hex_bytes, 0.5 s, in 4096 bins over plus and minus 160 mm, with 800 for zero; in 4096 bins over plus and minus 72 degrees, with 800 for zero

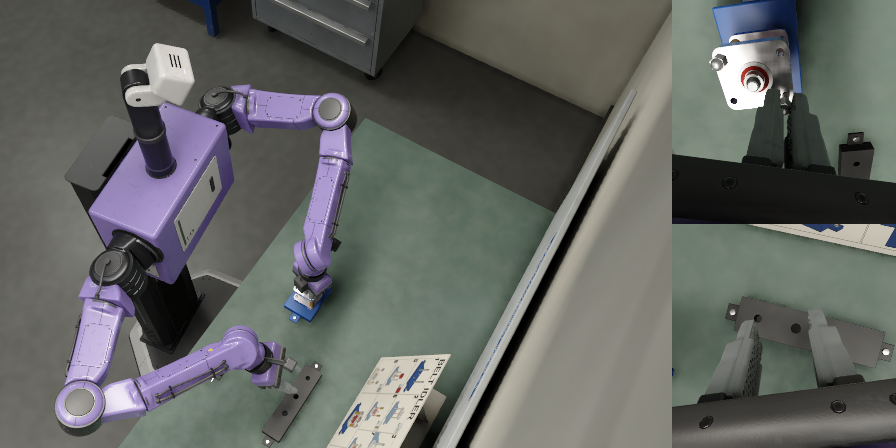R -44 1640 501, 53 85 -7, -13 0 -99, 41. L -1 1662 738, 0 100 0, 66 0 -76, 9. Base. Camera 1775, 3 87 49, 100 -4 0

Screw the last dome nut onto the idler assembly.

80080080080080080091A800819899800800800FF2800800800
